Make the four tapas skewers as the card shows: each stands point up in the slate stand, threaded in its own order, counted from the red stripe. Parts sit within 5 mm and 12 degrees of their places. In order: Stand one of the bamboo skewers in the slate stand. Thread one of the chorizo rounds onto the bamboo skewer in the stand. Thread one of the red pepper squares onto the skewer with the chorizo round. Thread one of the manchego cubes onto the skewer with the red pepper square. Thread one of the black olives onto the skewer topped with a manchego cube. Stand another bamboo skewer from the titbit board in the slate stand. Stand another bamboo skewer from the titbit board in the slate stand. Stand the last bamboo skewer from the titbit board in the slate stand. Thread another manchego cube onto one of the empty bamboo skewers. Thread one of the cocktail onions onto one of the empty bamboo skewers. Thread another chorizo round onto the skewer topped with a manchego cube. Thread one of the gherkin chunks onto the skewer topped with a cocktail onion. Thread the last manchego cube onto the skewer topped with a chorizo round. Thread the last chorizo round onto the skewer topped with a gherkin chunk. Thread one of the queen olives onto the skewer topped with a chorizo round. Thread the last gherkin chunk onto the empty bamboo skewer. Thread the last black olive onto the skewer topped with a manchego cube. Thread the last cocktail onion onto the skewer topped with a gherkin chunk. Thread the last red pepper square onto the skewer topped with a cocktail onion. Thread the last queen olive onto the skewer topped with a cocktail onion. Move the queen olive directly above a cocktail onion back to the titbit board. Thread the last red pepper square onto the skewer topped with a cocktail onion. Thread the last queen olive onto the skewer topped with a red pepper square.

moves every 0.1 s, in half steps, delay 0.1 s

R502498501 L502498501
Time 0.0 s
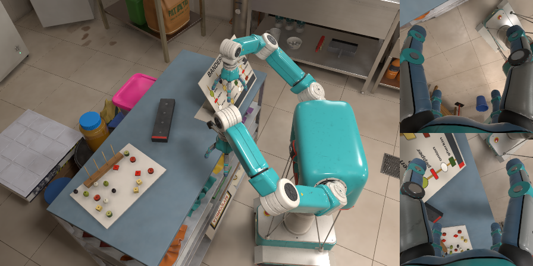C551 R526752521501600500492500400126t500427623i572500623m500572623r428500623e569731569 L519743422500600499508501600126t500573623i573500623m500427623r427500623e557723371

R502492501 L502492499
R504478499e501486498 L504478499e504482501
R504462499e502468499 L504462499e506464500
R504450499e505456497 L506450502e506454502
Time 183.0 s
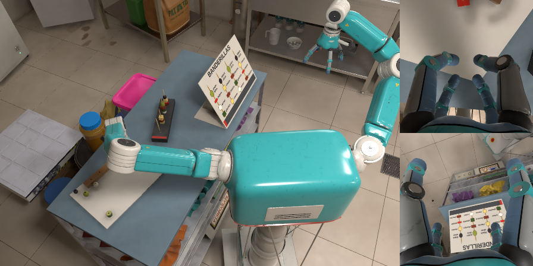C551 R620714521500600499400500496126t500427623i572500623m500572623r428500623e671694481 L409791449501600500451500587032t500523623i523500623m500477623r477500623e439700395

L463514395499500502500
L463514395
L465516396e516500463
L465516396
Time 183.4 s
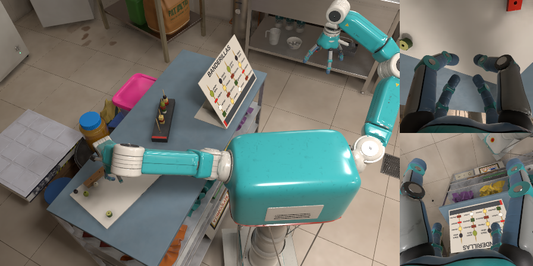C551 R621714521500600499400500496126t500427623i572500623m500572623r428500623e671694481 L402795429500600500451500587033t500523623i524500623m500477623r477500623e444698388

L465518398
L466520402
L473526423
L480530441
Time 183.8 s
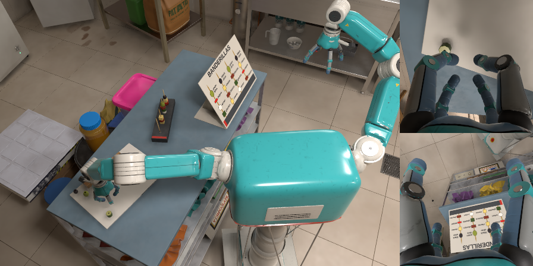C551 R621714521500600499400500496126t500427623i572500623m500572623r428500623e671694481 L395799408500600500451500587033t500523623i524500623m500477623r477500623e444700383

L487528463
L494522484
L499512496
hold
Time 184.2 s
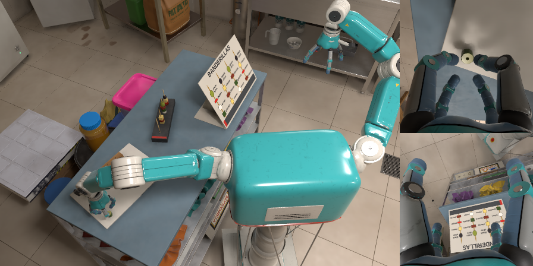C551 R620714521500600499400500496126t500427623i572500623m500572623r428500623e671694481 L393806401500600500451500587033t500523623i524500623m500477623r477500623e443703383

hold
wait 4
L500498500
hold
hold
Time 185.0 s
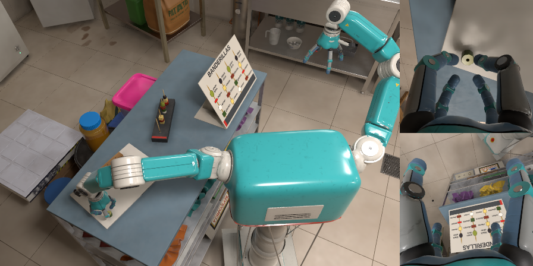C551 R621714521500600499400500496126t500427623i572500623m500572623r428500623e671694481 L393806401500600500451500587033t500523623i524500623m500477623r477500623e442703383

L500496500
L500498500
L504514501
L506530502
L504536501
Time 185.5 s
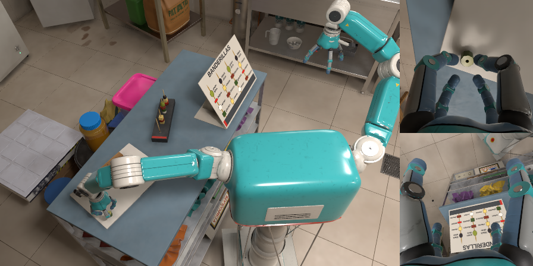C551 R621714521500600499400500496126t500427623i572500623m500572623r428500623e671694481 L394809402500600500451500587033t500523623i524500623m500477623r477500623e441704385

L502534501t500495500i495500500m500504500r504500500
L502526501m500505500r505500500
L501516498t500495500i494500500m500505500r505500500
Lt500495500i494500500m500505500r505500500
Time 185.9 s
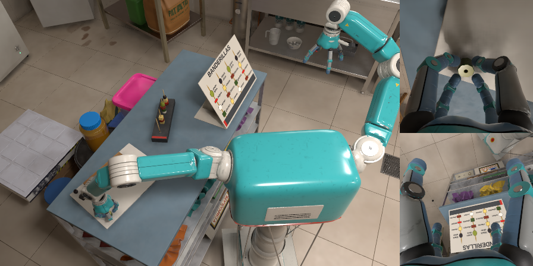C551 R621714521500600499400500496126t500427623i572500623m500572623r428500623e671694481 L394816402500600500451500587025t500518623i519500623m500480623r480500623e438707387

Lt500495500i494500500m500505500r505500500
Li494500500m500505500r505500500
Lt500497498i495500498m500504498r504500498
L500496500t500493496i489500494m500510495r510500495e503504490
L500484500t500489494i483500490m500516491r516500491e507496487
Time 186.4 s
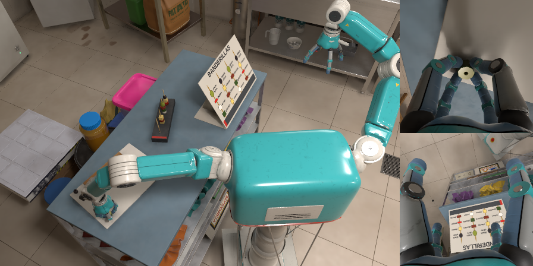C551 R621714521500600499400500496126t500427623i572500623m500572623r428500623e671694481 L394816402500600500451501587020t500516623i516500624m500483624r483500623e438708387

L501470498t500488494i482500490m500517491r517500491
L502456499i483500491
L500450500
L500450500
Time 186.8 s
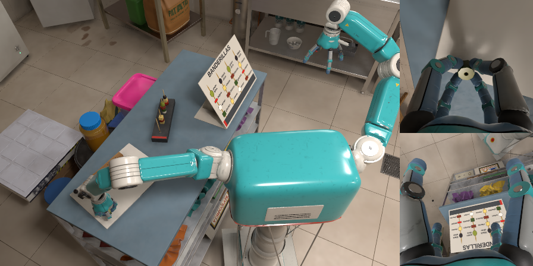C551 R621714521500600499400500496126t500427623i572500623m500572623r428500623e671694481 L394808402500600500451500587018t500515623i516500623m500483623r484500623e442704384

L501456498
L501466498
L500476500
hold
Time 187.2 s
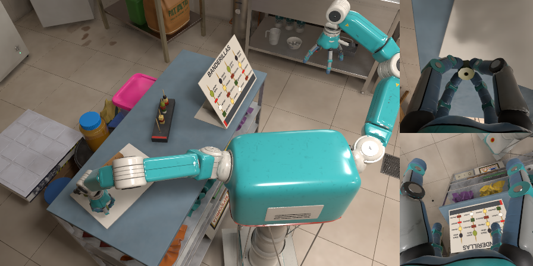C551 R621714521500600499400500496126t500427623i572500623m500572623r428500623e671694481 L394801402500600500451500587018t500515623i516500623m500483623r484500623e445700382

hold
hold
B501500496
B503500485
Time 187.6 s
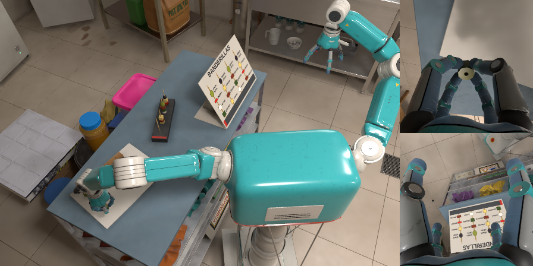C551 R621714521500600499400500496126t500427623i572500623m500572623r428500623e671694481 L394801402500600500451500587018t500515623i516500623m500483623r484500623e445700382

L500496500 B507500468
R502498501 L499496502 B510499452
R503498503 L500496506 B513499440
R504498501 B515498432
